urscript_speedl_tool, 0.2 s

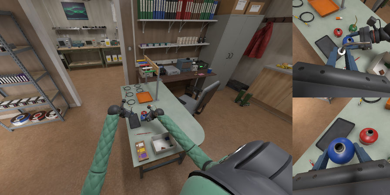R -24 762 676, -65 67 36, 48 -1 88, 69. L -131 617 603, 41 68 61, 83 0 -56, 23. Camera 858, 0 60 80, 100 0 0

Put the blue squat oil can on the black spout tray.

speedl(in_tool([0.127, -0.158, 0.011, 0.12, -0.01, -0.11]), a=5) # right
rq_move(118) # right
speedl(in_tool([0.000, 0.000, 0.000, 0.00, 0.00, 0.00]), a=5) # left
rq_move(225) # left
